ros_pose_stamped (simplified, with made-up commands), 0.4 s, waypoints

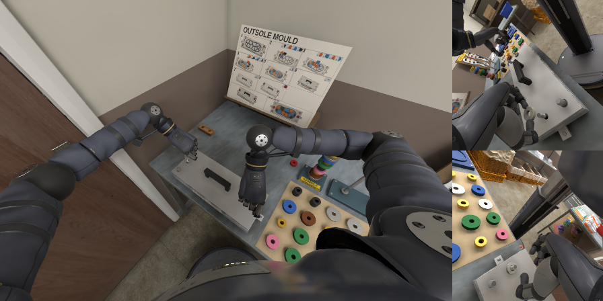R 282 -153 118, 1 0 -100, -94 35 -1, 25, tips 17 19 107, 16 74 107, 6 44 74, -10 40 66, -22 39 59. L 537 34 93, 14 -17 -98, 77 64 0, 13, tips 17 -24 107, 18 -61 108, 6 -44 67, -10 -42 59, -22 -40 54. Base. Head -14 52. Camera 123 -17 630, 60 -15 -79, -25 -97 0
right_pose: {position: {x: 0.2816, y: -0.1533, z: 0.1176}, orientation: {x: -0.568, y: 0.823, z: -0.002, w: 0.005}}
right_gripper: {position: 0.0248}
right_thumb: {thumb_x: 0.0167, thumb_y: 0.0191, thumb_z: 0.1068}
right_index: {index_x: 0.0164, index_y: 0.0744, index_z: 0.1072}
right_middle: {middle_x: 0.0061, middle_y: 0.0435, middle_z: 0.0739}
right_ring: {ring_x: -0.0101, ring_y: 0.0403, ring_z: 0.0655}
right_little: {little_x: -0.0217, little_y: 0.0390, little_z: 0.0591}
left_pose: {position: {x: 0.5373, y: 0.0337, z: 0.0929}, orientation: {x: 0.423, y: 0.900, z: -0.047, w: 0.097}}
left_gripper: {position: 0.0133}
left_thumb: {thumb_x: 0.0171, thumb_y: -0.0243, thumb_z: 0.1067}
left_index: {index_x: 0.0181, index_y: -0.0612, index_z: 0.1079}
left_middle: {middle_x: 0.0062, middle_y: -0.0442, middle_z: 0.0668}
left_ring: {ring_x: -0.0100, ring_y: -0.0415, ring_z: 0.0593}
left_little: {little_x: -0.0217, little_y: -0.0401, little_z: 0.0541}
base: {forward: 0.0000, left: 0.0000, turn_left: 0.000}
head: {pan: -0.248, tilt: 0.908}

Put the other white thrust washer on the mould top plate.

right_pose: {position: {x: 0.2815, y: -0.1542, z: 0.1183}, orientation: {x: -0.569, y: 0.823, z: -0.003, w: 0.004}}
right_gripper: {position: 0.0250}
right_thumb: {thumb_x: 0.0167, thumb_y: 0.0192, thumb_z: 0.1068}
right_index: {index_x: 0.0166, index_y: 0.0749, index_z: 0.1071}
right_middle: {middle_x: 0.0061, middle_y: 0.0435, middle_z: 0.0740}
right_ring: {ring_x: -0.0102, ring_y: 0.0402, ring_z: 0.0651}
right_little: {little_x: -0.0210, little_y: 0.0390, little_z: 0.0589}
left_pose: {position: {x: 0.5388, y: 0.0447, z: 0.0842}, orientation: {x: 0.423, y: 0.900, z: -0.046, w: 0.095}}
left_gripper: {position: 0.0105}
left_thumb: {thumb_x: 0.0160, thumb_y: -0.0251, thumb_z: 0.1061}
left_index: {index_x: 0.0190, index_y: -0.0564, index_z: 0.1059}
left_middle: {middle_x: 0.0062, middle_y: -0.0442, middle_z: 0.0678}
left_ring: {ring_x: -0.0100, ring_y: -0.0415, ring_z: 0.0603}
left_little: {little_x: -0.0214, little_y: -0.0400, little_z: 0.0542}
head: {pan: -0.247, tilt: 0.908}
